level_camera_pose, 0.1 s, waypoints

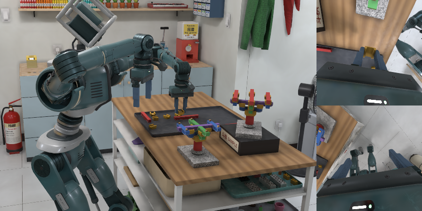R -50 408 1411, 0 100 0, -33 0 -95, 110. L 119 584 1838, 0 100 0, -96 0 -27, 30. Base. Camera 1551, 1 29 96, 100 -2 0
R488602603500600500467500405110 L530646710500600500404500473030 B500500500

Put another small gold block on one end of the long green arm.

L536637696501600501403501477025
